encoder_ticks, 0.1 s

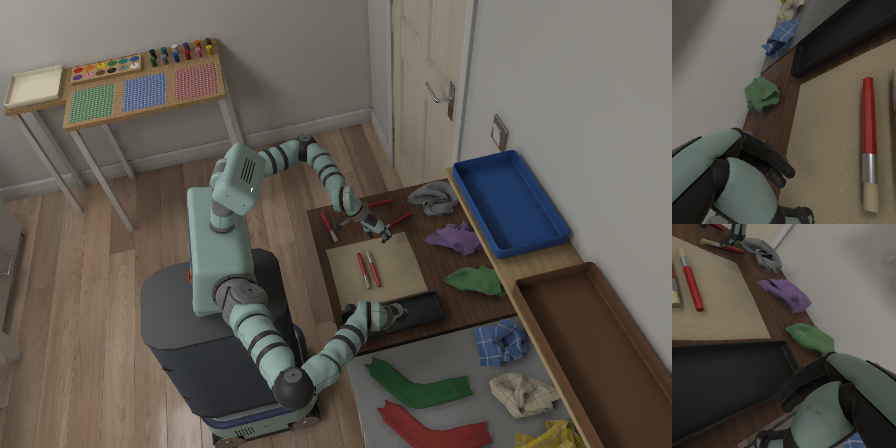R joints 78 99 -71 125 90 -46 39, 500 -287 853, 0 0 -100, 88 47 0, 28, tips 12 19 105, 18 60 106, 4 60 105. L joints 84 48 -64 113 73 -88 69, 547 45 833, 12 16 -98, -79 62 0, 30, tips 13 -18 104, 18 -60 105, 4 -61 106. Torso joints 137. Base. Camera 284 -1055 2262, 8 64 -76, 97 -22 -9
2940,3178,1245,3473,3069,1522,2493,28,12,19,105,18,60,106,4,60,105,3005,2593,1315,3335,2881,1048,2834,30,13,-18,104,18,-60,105,4,-61,106,137,0,0,2048

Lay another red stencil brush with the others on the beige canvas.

2940,3178,1245,3473,3069,1521,2494,28,12,19,105,18,60,105,4,60,105,2971,2647,1351,3290,2927,1179,2613,30,13,-18,104,18,-61,105,4,-61,106,137,0,0,2048
